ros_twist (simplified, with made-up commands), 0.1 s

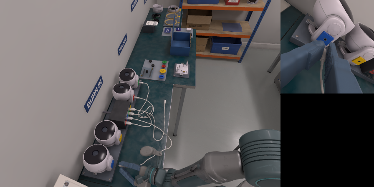R 685 82 72, 96 0 -29, 12 -92 38, 7. Base. Camera 463 276 866, 30 -59 -75, -92 -39 -6

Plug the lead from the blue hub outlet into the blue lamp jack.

twist: {linear: {x: 0.044, y: 0.006, z: 0.008}, angular: {x: 0.00, y: 0.00, z: 0.00}}
gripper: {position: 0.000}
cmd_vel: {linear: {x: 0.000, y: 0.000}, angular: {z: 0.00}}
